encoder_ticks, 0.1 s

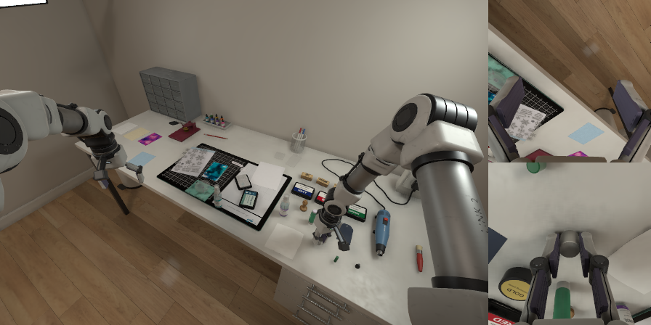R joints 118 29 111 -71 -14 45, 459 -389 772, 0 1 -100, 0 100 1, 22. L joints 126 0 67 0 -58 0, 680 248 1002, 0 0 -100, 0 100 0, 96. Torso joints 653. Camera 140 -21 1476, 75 -18 -64, -24 -97 0
3392,2373,3307,1241,1894,2560,22,3479,2048,2813,2047,1383,2048,96,653

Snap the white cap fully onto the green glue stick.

3407,2378,3314,1249,1885,2549,0,3480,2048,2814,2047,1384,2048,96,653
